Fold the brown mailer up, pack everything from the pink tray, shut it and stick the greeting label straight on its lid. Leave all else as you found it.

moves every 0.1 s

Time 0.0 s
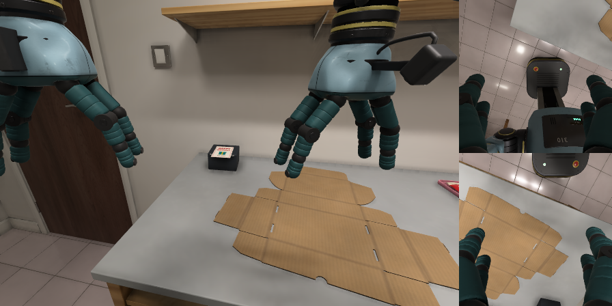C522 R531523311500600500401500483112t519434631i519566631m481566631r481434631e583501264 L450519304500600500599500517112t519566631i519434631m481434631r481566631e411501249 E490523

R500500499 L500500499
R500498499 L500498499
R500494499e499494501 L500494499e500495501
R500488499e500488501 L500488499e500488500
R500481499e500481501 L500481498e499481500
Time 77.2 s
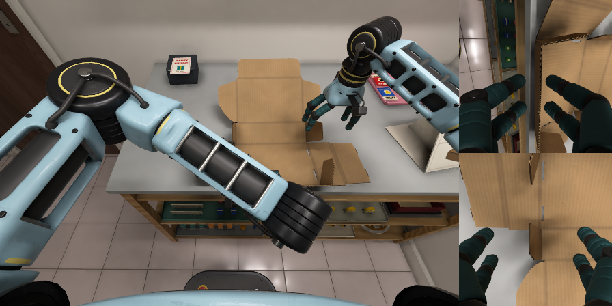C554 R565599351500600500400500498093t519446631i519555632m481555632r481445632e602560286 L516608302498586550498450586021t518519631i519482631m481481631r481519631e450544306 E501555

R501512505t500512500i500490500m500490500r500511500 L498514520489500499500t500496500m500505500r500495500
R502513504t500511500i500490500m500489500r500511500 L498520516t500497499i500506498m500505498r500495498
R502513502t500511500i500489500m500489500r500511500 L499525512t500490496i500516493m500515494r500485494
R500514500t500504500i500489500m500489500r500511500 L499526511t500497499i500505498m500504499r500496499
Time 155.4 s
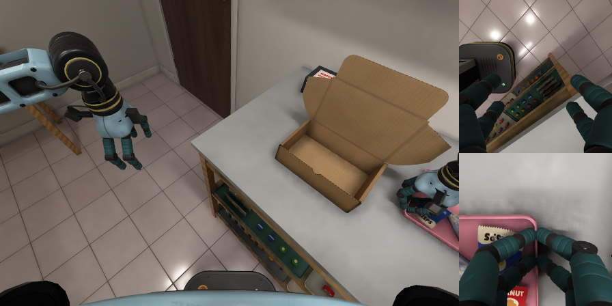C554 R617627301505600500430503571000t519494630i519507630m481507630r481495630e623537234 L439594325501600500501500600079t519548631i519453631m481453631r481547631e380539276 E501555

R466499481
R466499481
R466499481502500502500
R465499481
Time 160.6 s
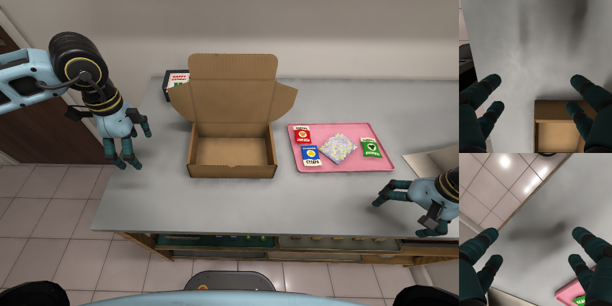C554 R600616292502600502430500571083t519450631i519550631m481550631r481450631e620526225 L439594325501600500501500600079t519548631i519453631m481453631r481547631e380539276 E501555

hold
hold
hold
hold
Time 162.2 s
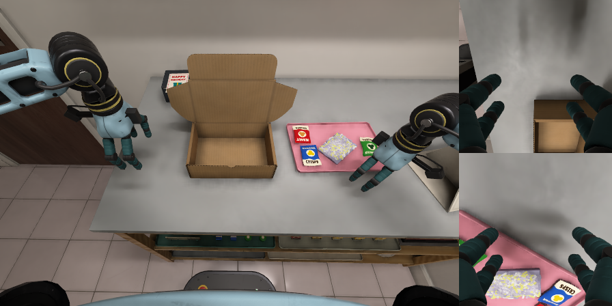C554 R593617321499600501425500434084t519450631i519550631m481550631r481450631e622556250 L439594325501600500501500600079t519548631i519453631m481453631r481547631e380539276 E501555

R489501538501443498500e485526537
R490501538500442498500e482522539
R490501538500442499500
R490501539501442499500
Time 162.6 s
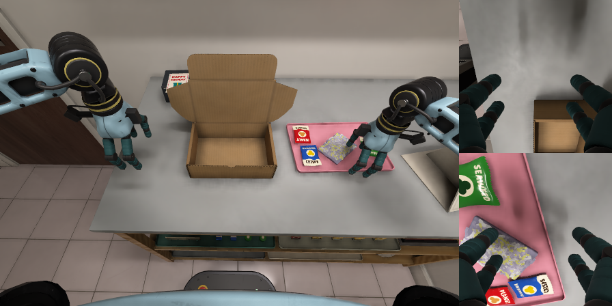C554 R590618335499600500482500402084t519450631i519550631m481550631r481450631e617564262 L439594325501600500501500600079t519548631i519453631m481453631r481547631e380539276 E501555

R490501538501442499500
R490501538501443498500
R490501536501446498500
R493500526501461499500
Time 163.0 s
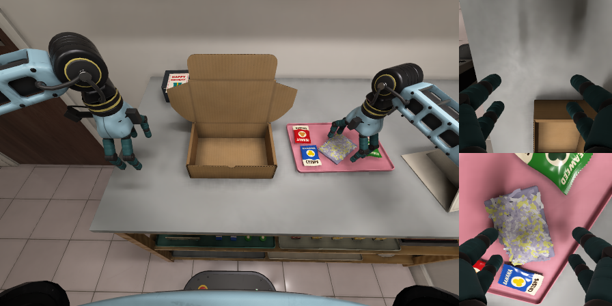C554 R586619347499600499547500412084t519450631i519550631m481550631r481450631e609568274 L439594324500600500501500600079t519548631i519453631m481453631r481547631e380539275 E501555

hold
hold
hold
R500500499
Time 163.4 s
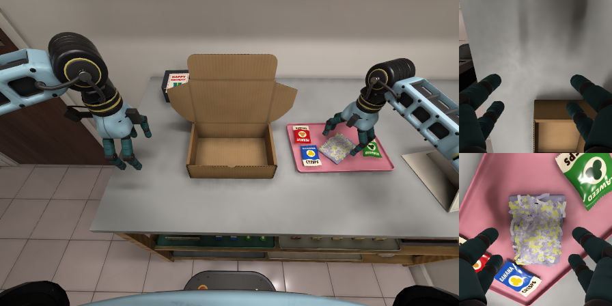C554 R586619351500600500562500422084t519450631i519550631m481550631r481450631e607568277 L439594324501600500501500600079t519548631i519453631m481453631r481547631e380539275 E501555

hold
R500505499
R500514497
R500520496500501499500
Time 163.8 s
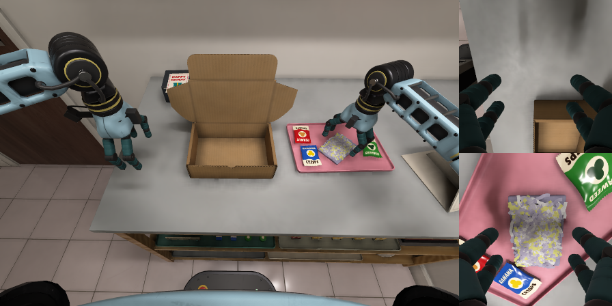C554 R586620351500600500562500422084t519450631i519550631m481550631r481450631e607568277 L439594324501600500501500600079t519548631i519453631m481453631r481547631e380539275 E501555

R500519497
R500515498
R499512499
R499509499
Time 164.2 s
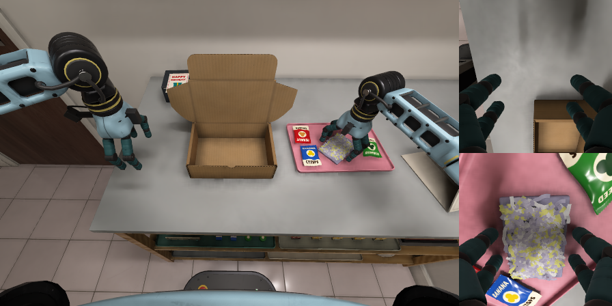C554 R586626350501600500562499421084t519450631i519550631m481550631r481450631e606570277 L439594324501600500501500600079t519548631i519453631m481453631r481547631e380539275 E501555

hold
R500502499
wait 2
R500502499
R500503499m500501500
hold
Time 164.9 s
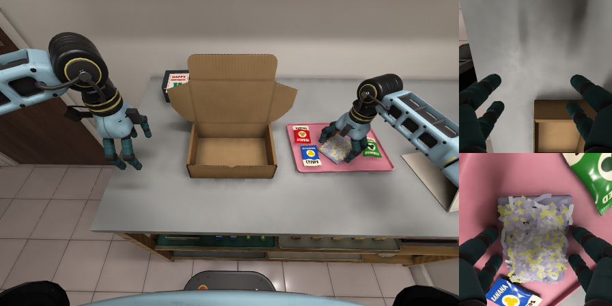C554 R586628351501600500561500421084t519450631i519550631m481550631r481450631e606570277 L439594325501600500501500600079t519548631i519453631m481453631r481547631e380539276 E501555

hold
R500502499t500505500i500496500m500495500r500505500
R500500499
Rt500505500i500496500
Rt500506500i500495500m500495500r500506500
Rt500505500i500495500m500495500r500506500
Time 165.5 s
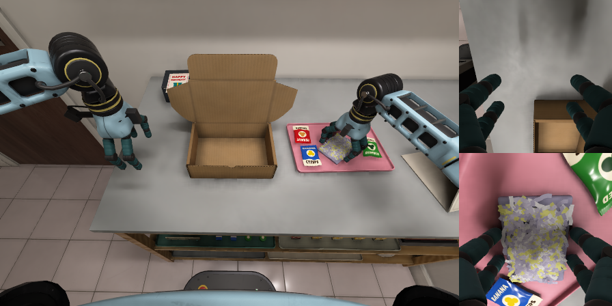C554 R586627351501600500562500421075t519455631i519546631m481546631r481454631e606570277 L439594325501600500501500600079t519548631i519453631m481453631r481547631e380539276 E501555

R500499499t500501500i500495500m500495500
R500494499i500501500m500500501r500506500
R500487499t500503500i500497500m500497500r500503500
R500477499t500507500i500492500m500491500r500508500
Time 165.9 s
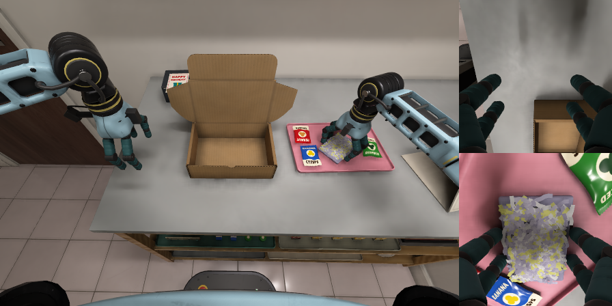C554 R586626350501600500562500421074t519456631i519546631m481546631r481457631e606570277 L439594324501600500501500600079t519548631i519453631m481453631r481547631e380539275 E501555

R500472498t500510500i500485500m500484500r500513500
R500478498t500510500i500484500m500484500r500515500
R500488499
hold
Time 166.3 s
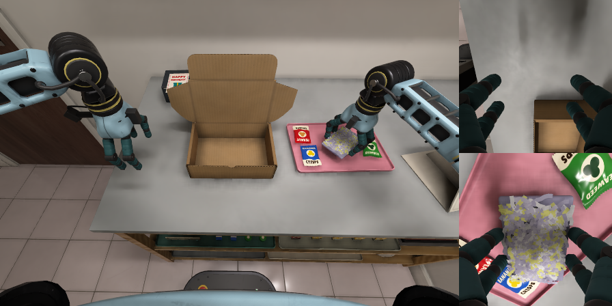C554 R586619350501600500561500421071t519457631i519545631m481545631r481457631e607568277 L439594324501600500501500600079t519548631i519453631m481453631r481547631e380539275 E501555

hold
R500499499
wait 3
R500499498
hold
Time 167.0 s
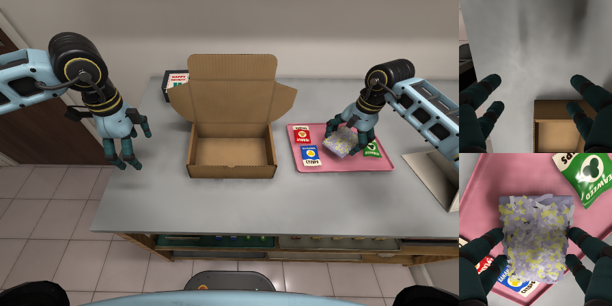C554 R586619350501600500561499421071t519457631i519545631m481545631r481457631e607567277 L439594324501600500501500600079t519548631i519453631m481453631r481547631e380539275 E501555

hold
hold
R483481493500508501500
R465464486501516501500
R446457478501526500500
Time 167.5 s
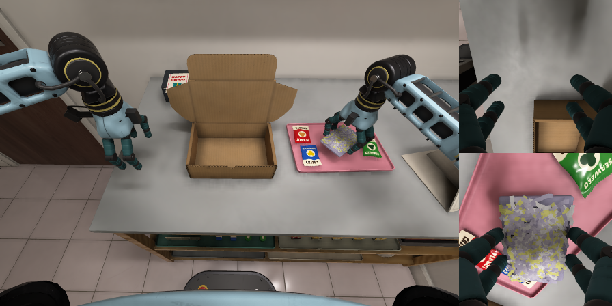C554 R581614349500600500556500417071t519457631i519545631m481545631r481457631e607567277 L439594324501600500501500600079t519548631i519453631m481453631r481547631e380539275 E501555

R436462473500532500500
R429470474499535500500e487494518
R425476478499534501500e483485525
R422483484499529501500e475483532
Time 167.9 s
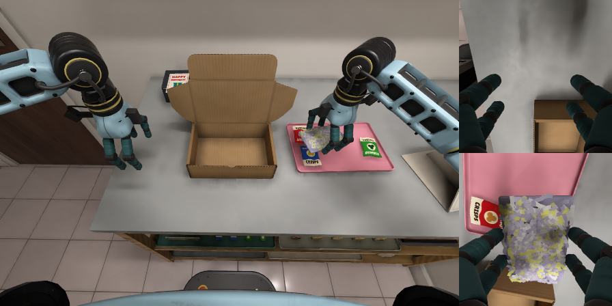C554 R559603341501600501521501402071t519457631i519545631m481545631r481457631e604565282 L439594324501600500501500600079t519548631i519453631m481453631r481547631e380539276 E501555

R419488489499524501500e467483536
R418493494499515501500e457488538
R417497497e449488538
R416499499500503501500e443489535
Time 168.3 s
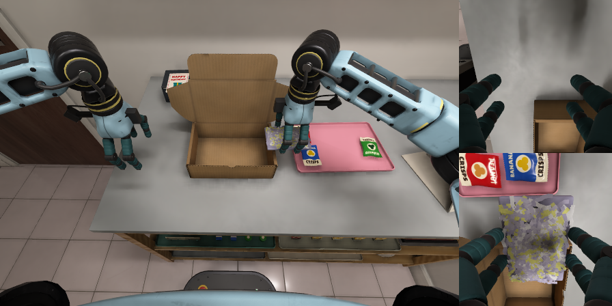C554 R532600339501600500500500400071t519457631i519545631m481545631r481457631e592560294 L439594324501600500501500600079t519548631i519453631m481453631r481547631e380539275 E501555

R417501501e438490531
R423511509e434497525
R433524516
R452540516
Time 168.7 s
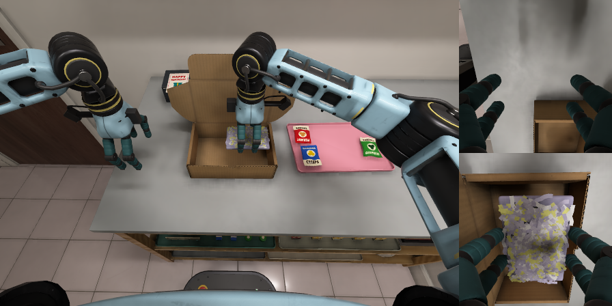C554 R506603341501600499499499400071t519457631i519545631m481545631r481457631e571558303 L439594324501600500501500600079t519548631i519453631m481453631r481547631e380539275 E501555

R471551511
R487554505
R496550502
R500539500
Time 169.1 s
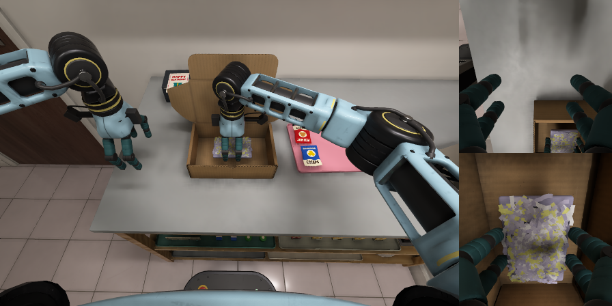C554 R499620344501600499499499400071t519457631i519545631m481545631r481457631e562564303 L439594324501600500501500600079t519548631i519453631m481453631r481547631e380539275 E501555

R501527499
R501515499
R501507499
hold
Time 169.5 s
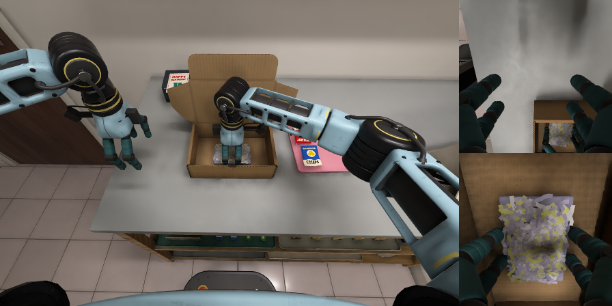C554 R499627344500600500499500400071t519457631i519545631m481545631r481457631e562567302 L439594324501600500501500600079t519548631i519453631m481453631r481547631e380539275 E501555

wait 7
Rt500505500i500492500m500492500r500507500
Rt499500500i500501500m500501500r500500499
Rt500498500i500502500m500502500r500498500
Rt500496500i500504500m500504500r500496500
Rt500493500i500506500m500506500r500494500
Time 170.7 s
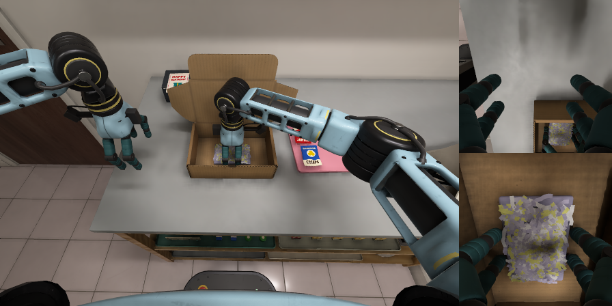C554 R498627345500600500499500400077t518454631i519548631m481548631r481454631e562567302 L439594324501600500501500600079t519548631i519453631m481453631r481547631e380539275 E501555

Rt500494500i500505500m500505500
Rt500497500i500501500m500501500
hold
Ri500499500m500499500
hold
R502496499
R502490499
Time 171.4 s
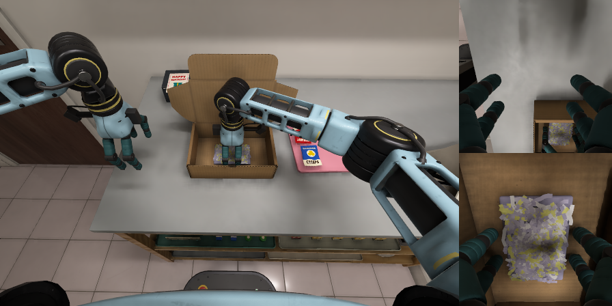C554 R499627345500600500499500400084t518450631i519550631m481550631r481450631e562567302 L439594324501600500501500600079t519548631i519453631m481453631r481547631e380539275 E501555

R497474499500500503500
R490452499500500507500
R498440493500500509500
R521441484
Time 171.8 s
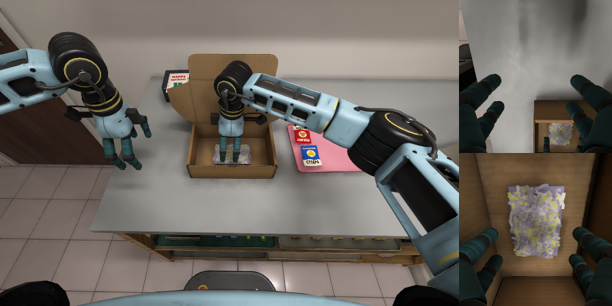C554 R497614344494600501499501400084t518450631i519550631m481550631r481450631e565563303 L439594324501600500501500600079t519548631i519453631m481453631r481547631e380539275 E501555

R548456480
R569474483
R581488489
R585496494
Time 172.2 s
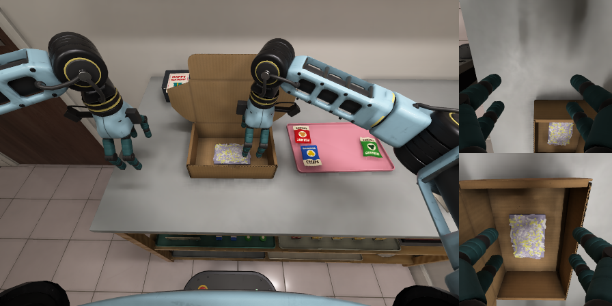C554 R515603339491600502499502400084t518450631i519550631m481550631r481450631e584560298 L439594324501600500501500600079t519548631i519453631m481453631r481547631e380539275 E501555

R586504496499493500500
R584514497499481499500
R578523497499466499500
R570529497499455499500
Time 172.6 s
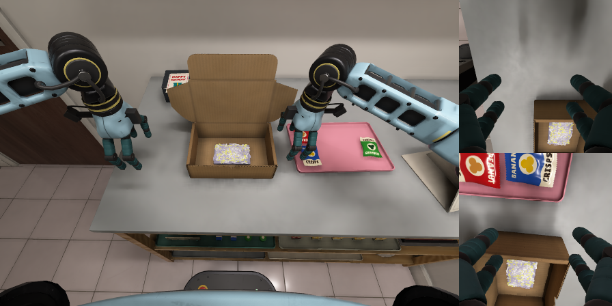C554 R543606338491600500517501401084t518450631i519550631m481550631r481450631e602560285 L439594324501600500501500600079t519548631i519453631m481453631r481547631e380539275 E501555

R555527498499448499500
R537519500500445499500
R522512501500444499500
R514508501500444499500
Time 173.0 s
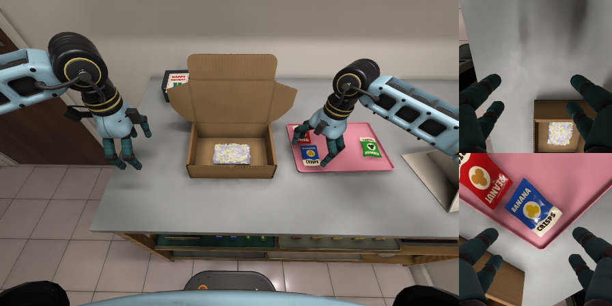C554 R557613338493600494565500424084t518450631i519550631m481550631r481450631e607560280 L439594324501600500501500600079t519548631i519453631m481453631r481547631e380539275 E501555

R511509502501444499500
R509512503501443499500
R506513502500453499500
R503509501500471499500
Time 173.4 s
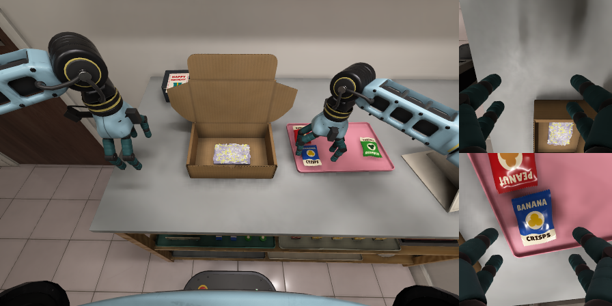C554 R561618339499600491599500486084t518450631i519550631m481550631r481450631e606561281 L439594324501600500501500600079t519548631i519453631m481453631r481547631e380539275 E501555

hold
hold
hold
hold
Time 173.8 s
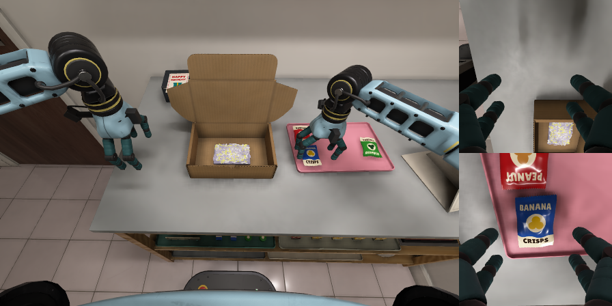C554 R561619339500600491600499497084t518450631i519550631m481550631r481450631e605561282 L439594324501600500501500600079t519548631i519453631m481453631r481547631e380539275 E501555

hold
hold
hold
R499499499
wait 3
Rt500508500i500495500m500495500r500506500
Rt500510501i500494501m500494501r500506501
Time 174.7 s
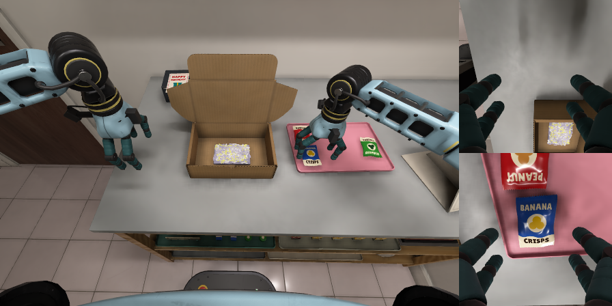C554 R561619339500600491600499497082t518452631i519549631m481549631r481451631e605561282 L439594324501600500501500600079t519548631i519453631m481453631r481547631e380539275 E501555

Rt500509501i500494501m500494501r500506501
Rt500506500i500494500m500494500r500506500
Ri500496500m500494500r500506500
Ri500497500m500494500r500506500
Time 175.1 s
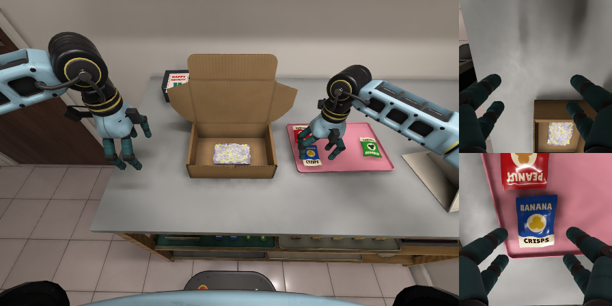C554 R561619339500600491600499497065t518461631i519542632m481542632r481459631e605561282 L439594324501600500501500600079t519548631i519453631m481453631r481547631e380539275 E501555

Ri500497500m500494500
Rm500495500r500504501
Rm500495500r500504501
Ri500498499m500496500r500504500
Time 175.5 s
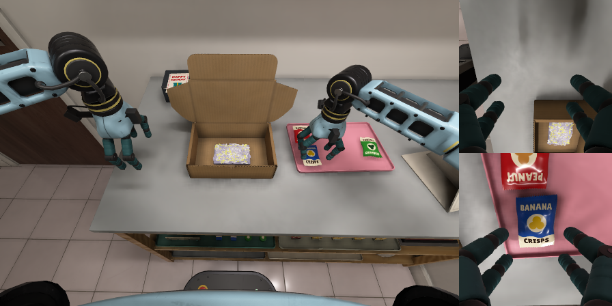C554 R561619339500600491600499497062t518462631i519540632m481536632r481464632e605561282 L439594324501600500501500600079t519548631i519453631m481453631r481547631e380539275 E501555

Rm500496500r500504500
Rm500496500r500504500
Rr500504500
Rm500497500r500504500
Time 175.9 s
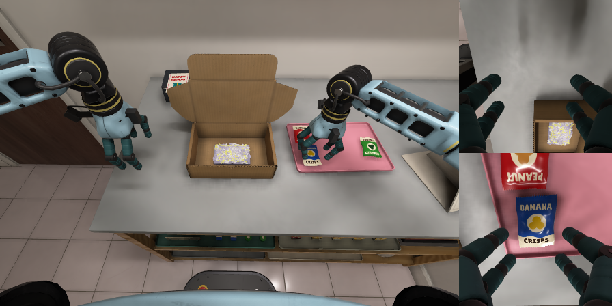C554 R561619339500600491600499497060t518462631i519538631m481532632r481468632e605561282 L439594324501600500501500600079t519548631i519453631m481453631r481547631e380539275 E501555

R500501499501500500500m500497500r500504500
R501503498503499500500m500497500
R501506497505499501500m500497500r500503500
R501507497506500501500m500497500r500503500
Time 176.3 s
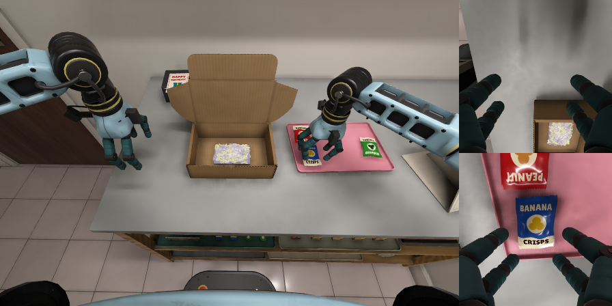C554 R561620339500600494600500497060t518462631i519538631m481529632r481471632e606561281 L439594324501600500501500600079t519548631i519453631m481453631r481547631e380539275 E501555

R501507497506500500500m500497500r500503500
R500507497506500500500m500497500r500503500
R501508497505500500500m500497500r500503500
R501510498504500500500m500497500r500503500
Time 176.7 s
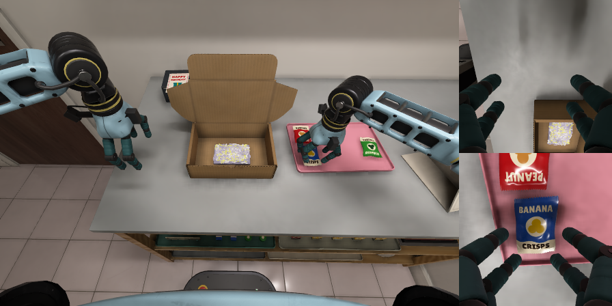C554 R561622339500600500600500497060t518462631i519538631m481526632r481475632e608562278 L439594324501600500501500600079t519548631i519453631m481453631r481547631e380539275 E501555

R500511498504500500500m500497500r500503500
R500512498m500497500r500503500
R500509499502500500500m500497500r500504500
Rm500497500
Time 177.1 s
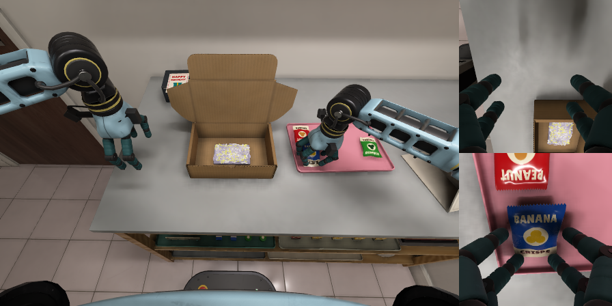C554 R562626339500600504600500497060t518462631i519538631m481523632r481477632e609563277 L439594324501600500501500600079t519548631i519453631m481453631r481547631e380539276 E501555

Rr500504500
Rm500496500r500503500
Rm500497500
hold
Rt500508500i500495500
Rt500505501i500498501
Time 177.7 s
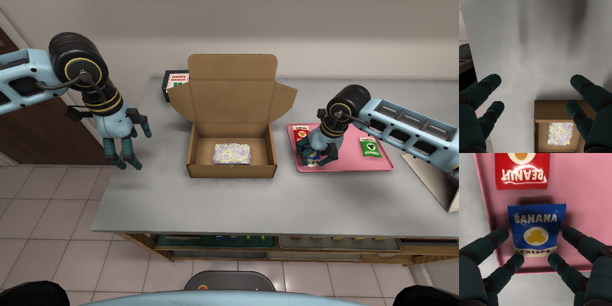C554 R562626339500600504600500497058t518463631i519538631m481523632r481478632e609563277 L439594325501600500501500600079t519548631i519453631m481453631r481547631e380539276 E501555

Rt500504501i500498501r500502500
Rt500504501i500498501
Rt500504501
Ri500497501
Rt501505501i500497501
hold
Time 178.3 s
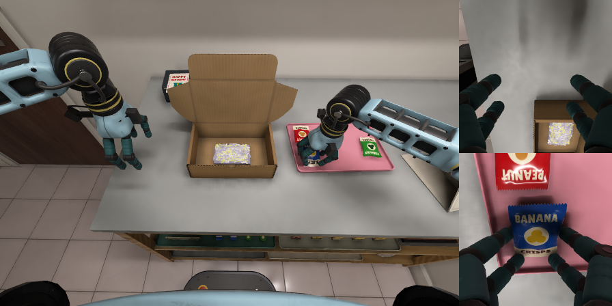C554 R562626339500600504600500497050t519468633i519534632m481524632r481478632e609563277 L439594325501600500501500600079t519548631i519453631m481453631r481547631e380539276 E501555

hold
hold
hold
R501497500499500501500
R501490500496500501500
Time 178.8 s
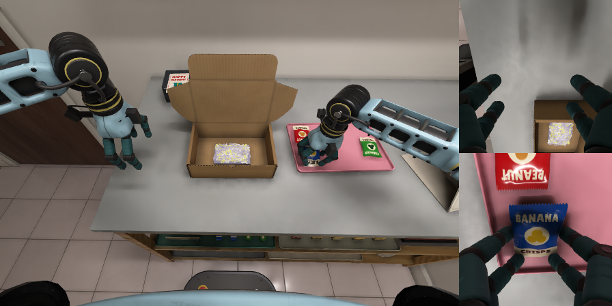C554 R562626339500600504600500497049t519469634i519534633m481524632r481478633e609563277 L439594325501600500501500600079t519548631i519453631m481453631r481547631e380539276 E501555

R501480500492500501500
R500473500488500500500
R499478499490500500500i500496500
Rt500502500
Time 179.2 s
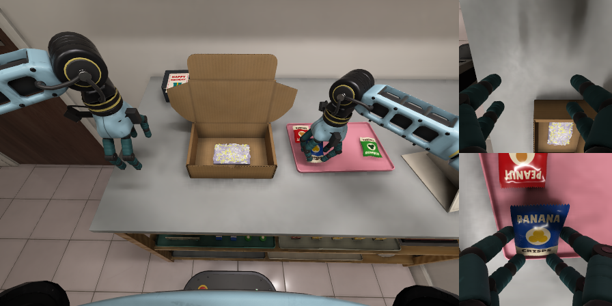C554 R562619339500600493600500497049t519470634i519535633m481521632r481479632e607561280 L439594324501600500501500600079t519548631i519453631m481453631r481547631e380539275 E501555

hold
hold
hold
R498493498500518500500
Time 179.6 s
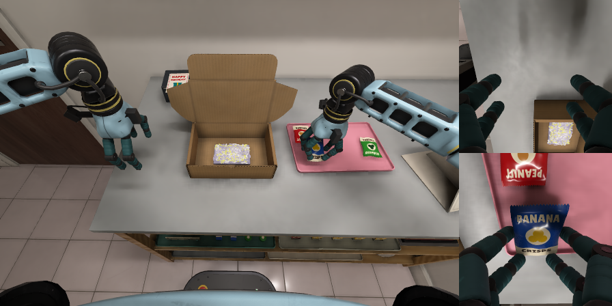C554 R561618339500600491600500497049t519470634i519535633m481521632r481479632e606561281 L439594324501600500501500600079t519548631i519453631m481453631r481547631e380539275 E501555

R496488497500536500500
R493486497500550500500
R491488497500554500500
R488490498500555501500
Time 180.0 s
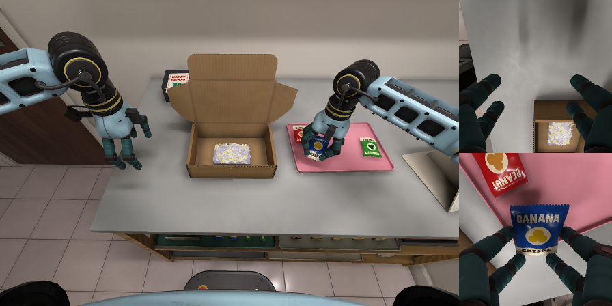C554 R560615338496600492591500458049t519470634i519535633m481521632r481479632e607561280 L439594324501600500501500600079t519548631i519453631m481453631r481547631e380539275 E501555

R486490498499555501500
R476483498499554501500e496496506
R465475499499552500500
R451466500500550500500
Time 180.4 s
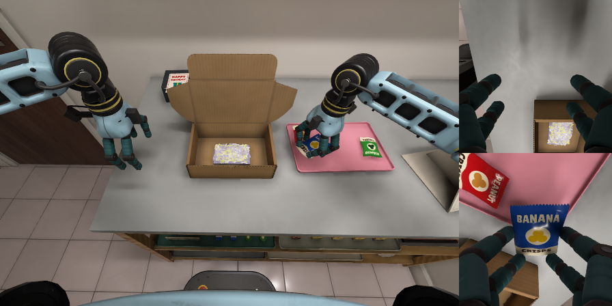C554 R552609338492600496542500409049t519470634i519535633m481521632r481479632e606560282 L439594324501600500501500600079t519548631i519453631m481453631r481547631e380539275 E501555

R442462500500546500500
R432471500500533501500
R427484500
R423494500
